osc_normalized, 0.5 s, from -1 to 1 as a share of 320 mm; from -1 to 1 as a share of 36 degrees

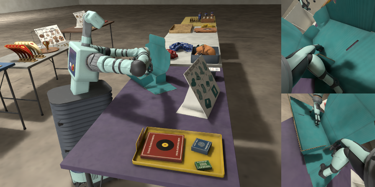R 461 -206 120, -6 0 -100, 84 54 -5, 34, tips 13 7 93, 13 71 94, 5 37 63. L 562 100 -2, 2 -2 -100, -8 100 -2, 81, tips 13 31 89, 17 -111 90, 3 -111 91. Base. Camera -257 -1576 698, 38 82 -43, 89 -45 -6

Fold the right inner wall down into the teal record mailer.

[0.092, -0.111, -0.052, 0.085, -0.175, 0.438, 0.30, 0.000, 0.004, -0.003, 0.000, -0.004, 0.000, 0.000, -0.003, 0.000, 0.000, 0.000, 0.000, 0.000, 0.000, 0.000, -1.00, 0.003, -0.003, 0.002, 0.000, 0.000, 0.000, 0.000, 0.000, 0.000, 0.000, 0.000, 0.000]
